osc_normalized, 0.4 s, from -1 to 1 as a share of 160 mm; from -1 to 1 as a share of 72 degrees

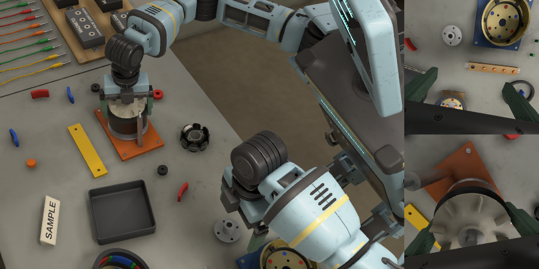R 564 -363 72, 0 0 -100, -97 23 0, 106. L 488 111 217, 1 -1 -100, 0 100 -1, 110. Base. Camera 810 479 1029, -32 -56 -76, -91 40 9

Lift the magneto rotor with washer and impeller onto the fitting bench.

[0.003, -0.002, 0.407, -0.007, 0.000, 0.000, -0.65, 0.000, 0.000, 0.000, 0.000, 0.000, 0.000, -1.00, 0.000, 0.000, 0.000]
